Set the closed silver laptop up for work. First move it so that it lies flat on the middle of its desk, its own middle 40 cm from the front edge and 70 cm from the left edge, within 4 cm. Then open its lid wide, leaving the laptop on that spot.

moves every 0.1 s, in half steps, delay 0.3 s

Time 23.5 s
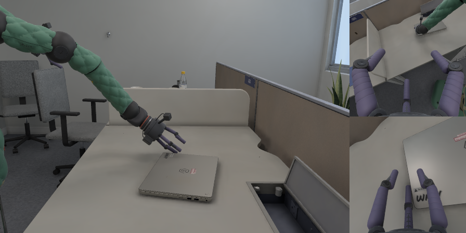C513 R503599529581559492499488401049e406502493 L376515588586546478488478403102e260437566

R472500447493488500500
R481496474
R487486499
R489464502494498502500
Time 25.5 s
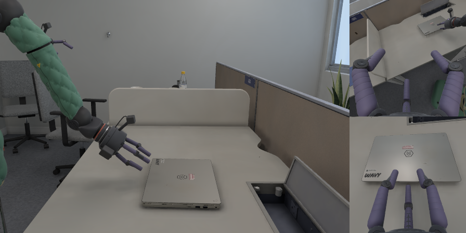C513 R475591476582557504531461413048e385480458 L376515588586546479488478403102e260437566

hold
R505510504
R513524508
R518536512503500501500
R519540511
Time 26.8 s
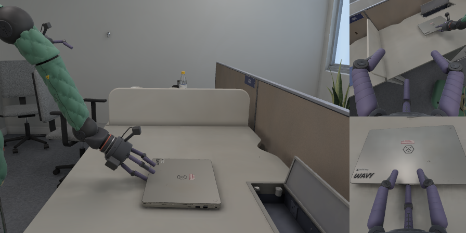C513 R480600477581558504531462413049e391488459 L376515588586546479488478403102e260437566

R519458497
R519446497
R519440497
R510448501e481476500
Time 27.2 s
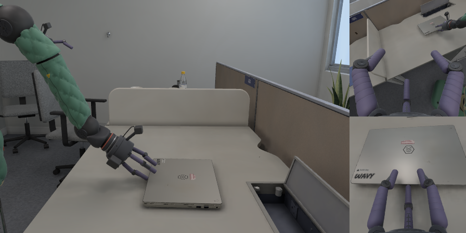C513 R481599477580559504532463413050e391487459 L376515588586546479488478403102e260437567

R513444501
R513448501
R510460501
R506476498
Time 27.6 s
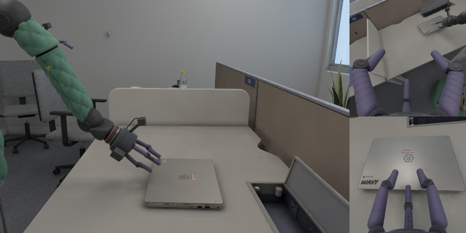C513 R484591477582558504531462413048e389483458 L376515588586546479488478403102e260437566

hold
hold
hold
R477496501
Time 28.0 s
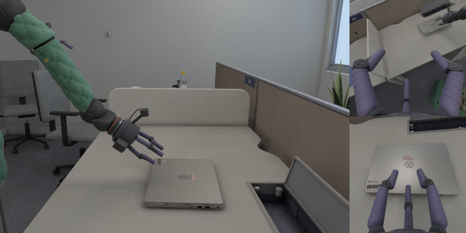C513 R486585477582558504531462413048e387480458 L376515588586546479488478403102e260437566

R458498501
R442508502
R443520501
R460538500
R478552500
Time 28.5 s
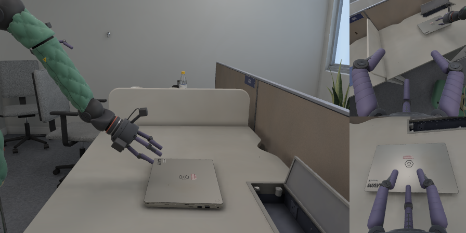C513 R484585477582558504531462413048e386479458 L376515588586546479488478403102e260437566

R497552499
R507548500
R512540500
R514534500
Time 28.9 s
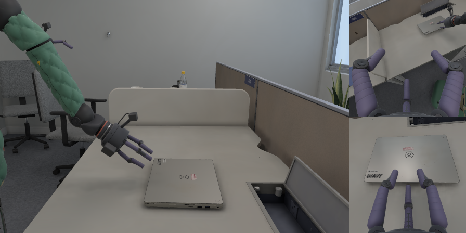C513 R477590477582557504531462413048e385480458 L376515588586546479488478403102e260437566

R516526499
R516518499
R516508499
R516502499
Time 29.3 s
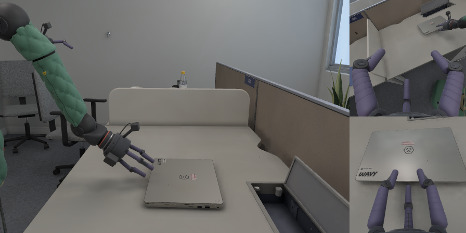C513 R479598477582558504531462413048e389487459 L376515588586546479488478403102e260437566

R514496500
R516492499
R516486499
R519484500
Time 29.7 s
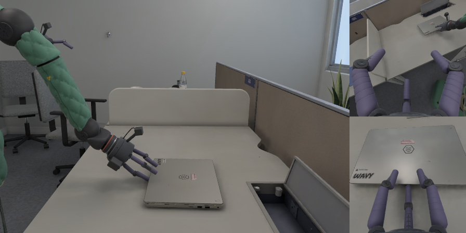C513 R481600477581558504531462413048e391489459 L376515588586546479488478403102e260437566

R519476500
R521468499
R519456497501500494500
R518446498
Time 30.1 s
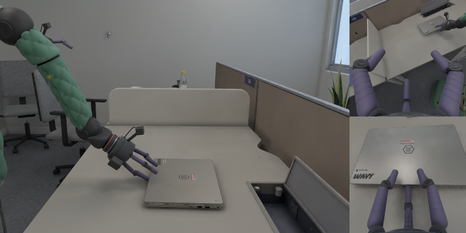C513 R482600477581559504532463413049e391489459 L376515588586546479488478403102e260437567

R518440498
R519438500
R523436499
R525440498
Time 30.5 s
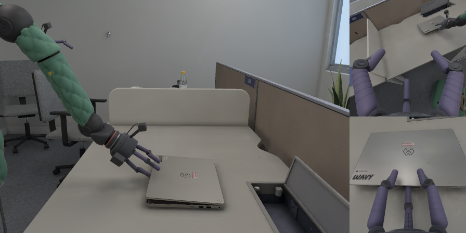C513 R484596477581559504532463413049e390486459 L376515588586546479488478403102e260437566

R521454499
R513468498
hold
hold
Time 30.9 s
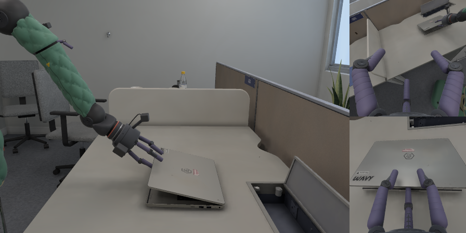C513 R486588477581559505532463413049e389481459 L376515588586546479488478403102e260437566

hold
hold
R521462499
R535434499498500497500
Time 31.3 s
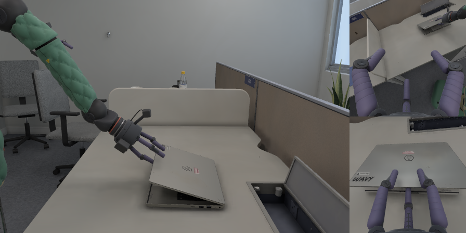C513 R487586477581559505532463413049e388480458 L376515588586546479488478403102e260437566

R554406498497500495500
R561398498497500492500
R571394499496498491500
R580394498496498491500
R590396499496498491500
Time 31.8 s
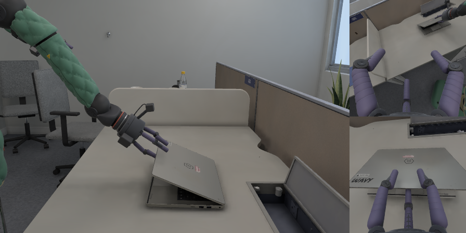C513 R491580477581558504531462413049e388477458 L376515588586546479488478403102e260437566

R597402499497498488500
R604412499497500488500
R606424498500500488500
R610436497501502490500
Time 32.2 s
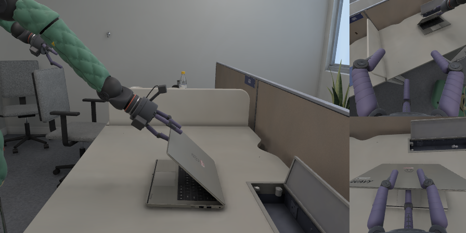C513 R502565477583555504531459414049e389472458 L376515588586546479488478403102e260437566

R615448497501500490500
R616462498501502490500
R618476497500500488500
R613492498500502488500
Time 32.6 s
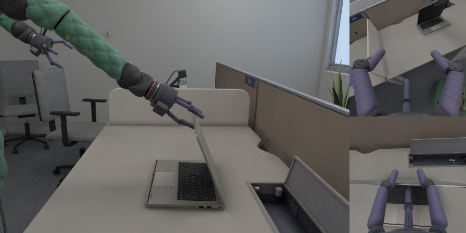C513 R519553477586551503529457414049e396473459 L376515588586546479488478403102e260437566

R608506496
R597518499500502493500
R585528499500500493500
R573534498500500493500
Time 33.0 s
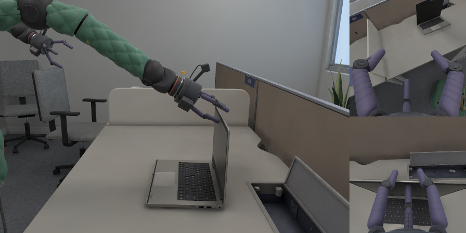C513 R538549476588547503526456414048e408479461 L376515588586546479488478403102e260437566

R562538500
R550536500501500494500
R542534501499500496500
R536532500499500496500
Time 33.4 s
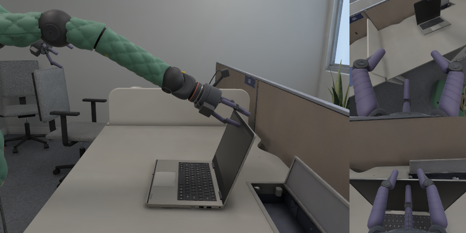C513 R553553476590544502524455414048e419491464 L376515588586546479488478403102e260437566

R532530501
R522522500
hold
hold
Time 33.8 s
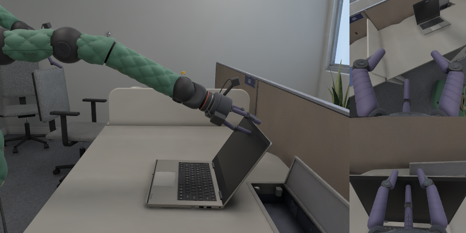C513 R561559476591542502523454414048e424501465 L376515588586546479488478403102e260437566

hold
hold
hold
hold
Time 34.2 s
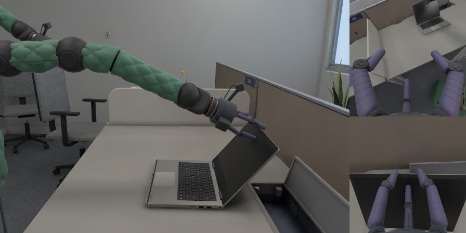C513 R564562476591542502523454414048e427507466 L376515588586546479488478403102e260437566

hold
R494494499
R493494500
hold
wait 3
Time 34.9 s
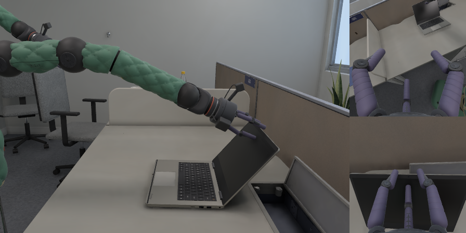C513 R564562476591541502523454414048e427507466 L376515588586546479488478403102e260437566

R476488499
R460482500e478462493
R442474500500500500511e468438488
R422464501501500502500e457412482
R405460500500500507527e448392479
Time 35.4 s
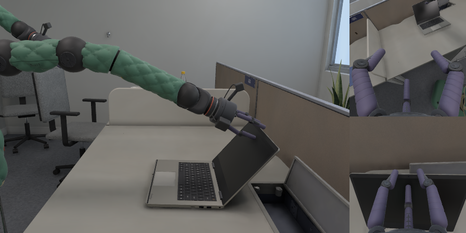C513 R564562476591541502523454414048e426506466 L376515588586546479488478403102e260437566

R390452500500500512500
R380448500500500514532
R376448500499498517500
R377452499499498517518
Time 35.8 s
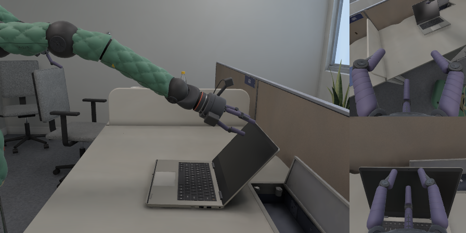C513 R554558476591542502523454414060e420494464 L376515588586546479488478403102e260437566

R389458499499498517500
R406464499500500514500
R435474499500500512500
R461486499500500507500
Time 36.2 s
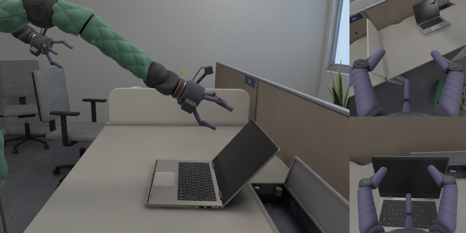C513 R536550476587549503527456414099e409475460 L376515588586546479488478403102e260437566

hold
hold
R496494501
hold
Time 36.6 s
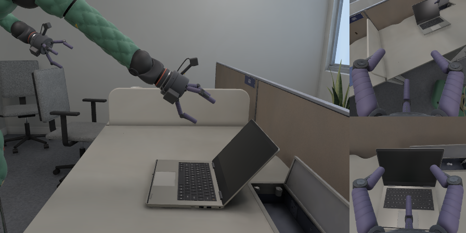C513 R524546476584554503530458414102e402464458 L376515588586546479488478403102e260437566

hold
hold
hold
hold
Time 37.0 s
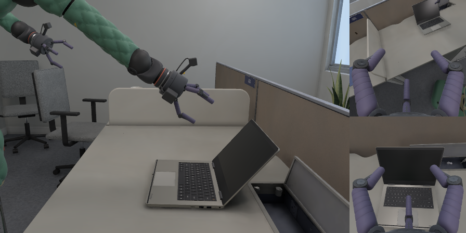C513 R524546476584555503530458414102e401463458 L376515588586546479488478403102e260437566

R500496500
hold
hold
hold
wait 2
